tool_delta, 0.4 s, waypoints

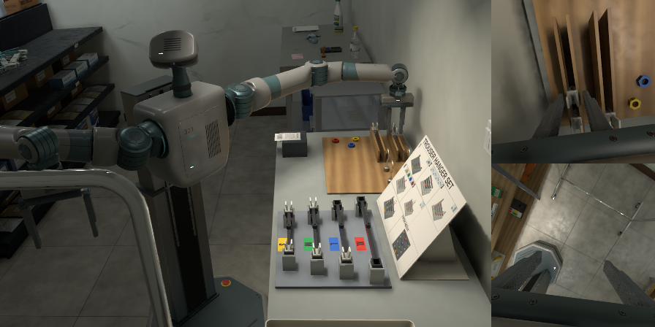R -507 690 979, 0 100 0, -97 0 -26, 128. L 584 892 1905, 0 100 0, -100 0 10, 40. Base. Camera 974, -4 47 88, 100 8 0

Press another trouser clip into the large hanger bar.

R500500500 L500500501500500500460 B500500500
